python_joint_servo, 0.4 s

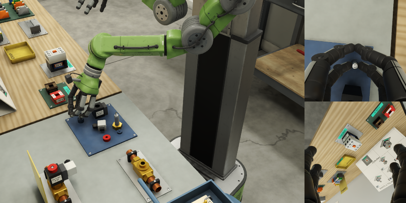R joints 90 -41 35 135 150 148 22, 196 -422 271, 46 -22 -86, 84 43 34, 126, tips 18 -74 147, 18 74 147, -18 74 147, -18 -74 147. L joints -50 16 9 63 138 76 -67, 494 -175 51, 49 -9 -87, -19 -98 0, 0, tips 18 5 146, 18 -8 146, -18 -12 146, -18 12 146. Torso joints 813. Base. Camera 1005 664 830, -58 -54 -61, -68 73 0
right.servo_j([1.577, -0.708, 0.613, 2.359, 2.620, 2.576, 0.392])
right.gripper.move(0.126)
right.move_thumb(0.018, -0.074, 0.147)
right.move_index(0.018, 0.074, 0.147)
right.move_middle(-0.018, 0.074, 0.147)
right.move_ring(-0.018, -0.074, 0.147)
left.servo_j([-0.878, 0.280, 0.152, 1.092, 2.406, 1.333, -1.168])
left.gripper.move(0.000)
left.move_thumb(0.018, 0.005, 0.146)
left.move_index(0.018, -0.008, 0.146)
left.move_middle(-0.018, -0.012, 0.146)
left.move_ring(-0.018, 0.012, 0.146)
torso.move(0.813)
base.move(0.000, 0.000, 0.000)

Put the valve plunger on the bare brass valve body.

right.servo_j([1.577, -0.710, 0.613, 2.361, 2.620, 2.576, 0.392])
left.servo_j([-0.839, 0.175, 0.237, 1.228, 2.393, 1.462, -1.280])
left.gripper.move(0.001)
left.move_thumb(0.018, 0.001, 0.145)
left.move_index(0.018, -0.004, 0.144)
left.move_middle(-0.018, -0.007, 0.145)
left.move_ring(-0.018, 0.007, 0.145)
